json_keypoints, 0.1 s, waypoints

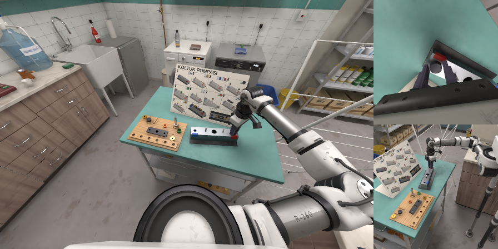R 659 -240 952, 0 0 -100, -62 78 0, 33. Camera 248 2 1465, 66 1 -75, 2 -100 0
{"arm": {"points": [658.6, -240.0, 1072.1, 675.5, -260.9, 952.2, 642.1, -219.1, 952.1]}}

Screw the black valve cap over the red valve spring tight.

{"arm": {"points": [659.1, -240.1, 1072.7, 683.5, -251.4, 952.7, 635.0, -228.7, 952.6]}}
